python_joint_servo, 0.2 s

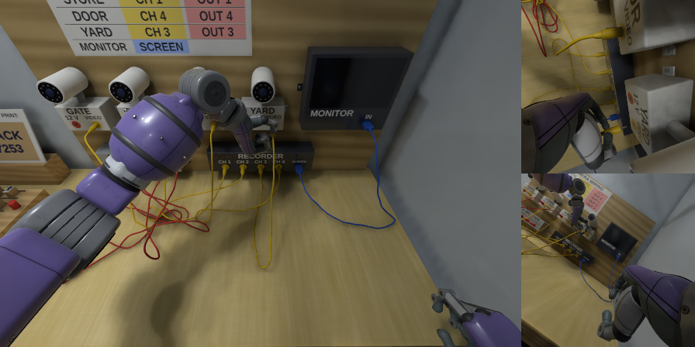R joints -41 21 28 142 68 -8 -35, 284 -299 82, 57 5 -82, 82 7 57, 12, tips 17 28 107, 17 67 108, 6 43 74, -10 40 66. L joints 87 17 -44 81 62 -79 158, 644 -39 216, 42 -87 -25, 4 -26 96, 1, tips 17 -35 106, 19 -56 108, 6 -45 62, -10 -43 56. Torso joints 409. Base. Head 0 43. Camera 177 0 516, 74 0 -68, 0 -100 0
right.servo_j([-0.712, 0.362, 0.492, 2.476, 1.191, -0.135, -0.610])
right.gripper.move(0.012)
right.move_thumb(0.017, 0.028, 0.107)
right.move_index(0.017, 0.067, 0.108)
right.move_middle(0.006, 0.043, 0.074)
right.move_ring(-0.010, 0.040, 0.066)
left.servo_j([1.522, 0.288, -0.763, 1.422, 1.076, -1.381, 2.751])
left.gripper.move(0.001)
left.move_thumb(0.017, -0.035, 0.106)
left.move_index(0.019, -0.056, 0.108)
left.move_middle(0.006, -0.045, 0.062)
left.move_ring(-0.010, -0.043, 0.056)
torso.move(0.409)
base.move(0.000, 0.000, 0.000)
head.move(-0.001, 0.742)

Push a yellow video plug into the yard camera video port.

right.move_thumb(0.017, 0.027, 0.107)
left.servo_j([1.531, 0.277, -0.763, 1.394, 1.069, -1.374, 2.750])
left.gripper.move(0.000)
left.move_thumb(0.018, -0.041, 0.104)
left.move_index(0.020, -0.050, 0.105)
left.move_middle(0.006, -0.045, 0.063)
left.move_ring(-0.010, -0.044, 0.056)
